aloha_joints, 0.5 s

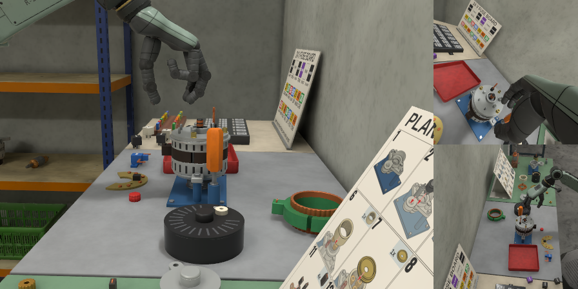R joints 33 3 113 15 -82 -22, 532 -206 219, 2 0 -100, 99 -14 2, 47, tips 19 22 148, 30 87 150, 8 89 150, -13 48 79. Torso joints 817. Base. Camera 237 -950 323, 45 86 -25, 89 -46 2
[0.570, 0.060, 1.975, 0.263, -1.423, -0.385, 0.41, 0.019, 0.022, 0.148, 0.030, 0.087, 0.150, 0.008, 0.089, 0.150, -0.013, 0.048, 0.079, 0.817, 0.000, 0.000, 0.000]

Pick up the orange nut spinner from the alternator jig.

[0.694, 0.297, 1.650, 0.398, -1.432, -0.649, 0.39, 0.020, 0.024, 0.148, 0.030, 0.089, 0.150, 0.008, 0.088, 0.149, -0.013, 0.048, 0.081, 0.817, 0.000, 0.000, 0.000]
